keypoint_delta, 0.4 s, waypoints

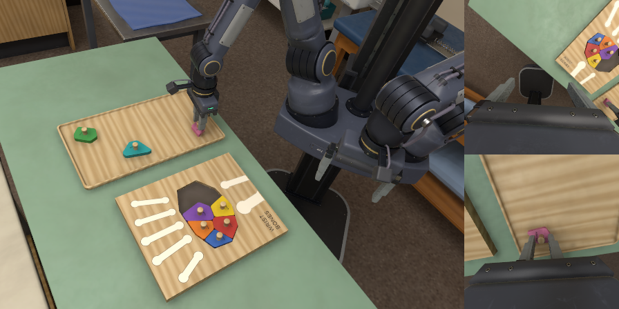R 20 749 746, 0 100 0, -44 0 90, 26. L 326 548 414, 0 100 0, -94 0 35, 110. Base. Camera 787, 12 76 64, 99 -16 0

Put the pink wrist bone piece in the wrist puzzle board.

R500501499488500525510500478 L500500501500501499500501499 B500500501
